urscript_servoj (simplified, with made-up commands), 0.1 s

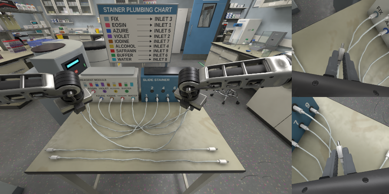R joints 108 37 -114 110 -107 88 -59, 478 -211 135, 34 -37 -86, -74 -67 0, 12. L joints 102 57 -108 116 -116 89 -72, 463 311 130, 33 37 -87, 74 -67 0, 12. Torso joints 425. Base. Head 0 37. Camera 127 0 462, 80 0 -60, 0 -100 0
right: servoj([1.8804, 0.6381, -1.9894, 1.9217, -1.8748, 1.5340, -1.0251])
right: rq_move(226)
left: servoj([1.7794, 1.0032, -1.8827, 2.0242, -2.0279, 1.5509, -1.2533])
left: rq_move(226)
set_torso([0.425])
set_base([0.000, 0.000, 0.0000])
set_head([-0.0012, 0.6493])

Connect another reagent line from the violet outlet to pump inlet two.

right: servoj([1.8757, 0.5658, -1.9578, 1.8663, -1.8791, 1.4863, -1.1524])
right: rq_move(254)
left: servoj([1.7918, 0.9781, -1.8630, 1.9675, -2.0175, 1.4837, -1.4222])
left: rq_move(254)
set_base([0.000, 0.000, -0.0002])
set_head([0.0000, 0.6493])
